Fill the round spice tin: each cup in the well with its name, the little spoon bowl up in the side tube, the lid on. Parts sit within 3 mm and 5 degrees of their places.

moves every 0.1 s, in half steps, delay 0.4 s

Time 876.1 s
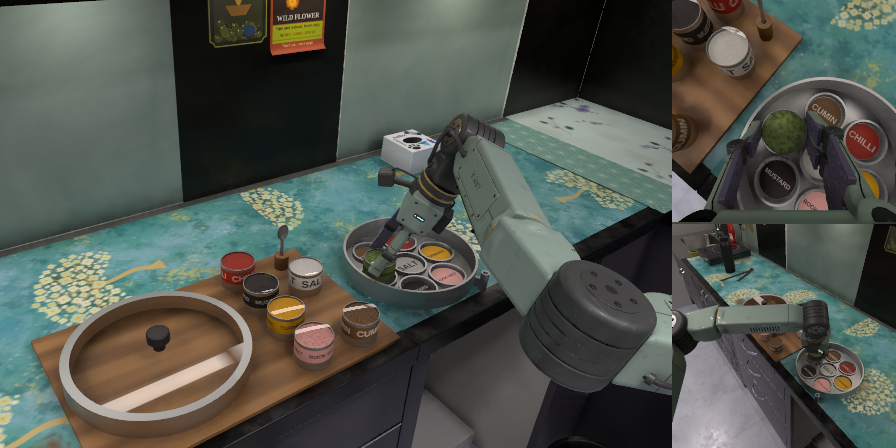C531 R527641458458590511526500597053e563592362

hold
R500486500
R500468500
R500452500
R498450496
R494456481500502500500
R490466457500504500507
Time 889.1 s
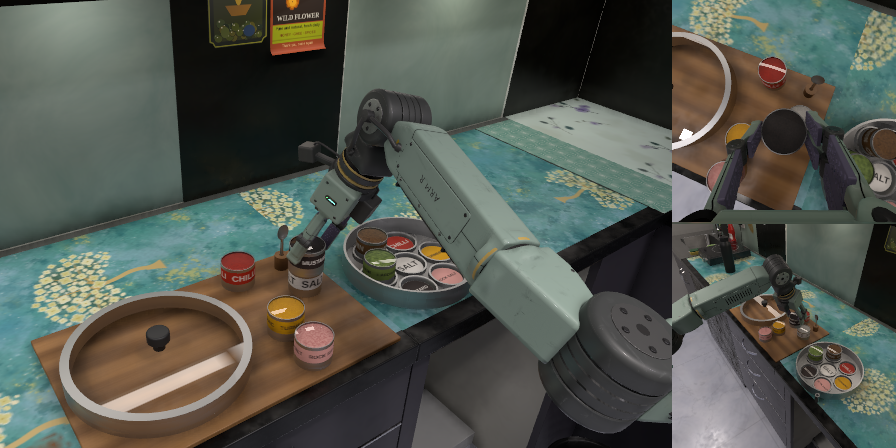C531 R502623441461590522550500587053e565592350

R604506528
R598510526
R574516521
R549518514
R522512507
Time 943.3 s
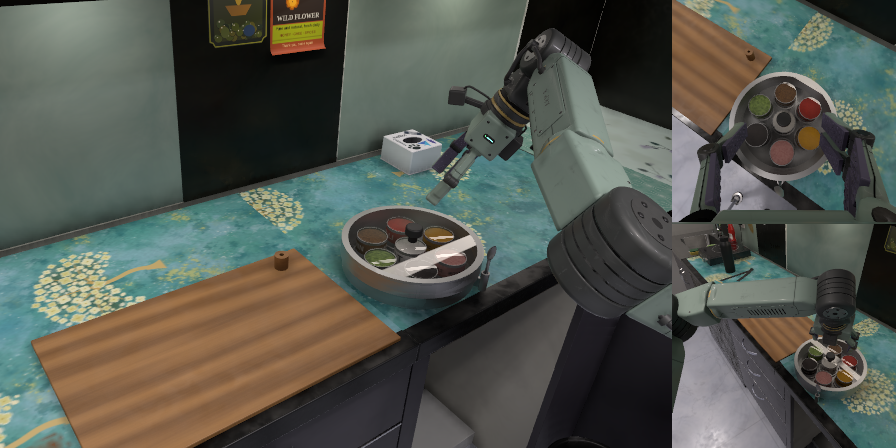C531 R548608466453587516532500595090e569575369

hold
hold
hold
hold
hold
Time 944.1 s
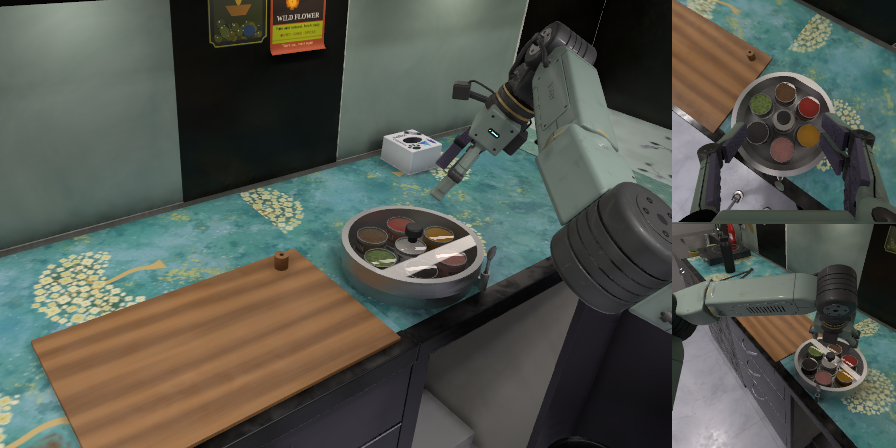C531 R548607466453587516532500595090e569574369

done
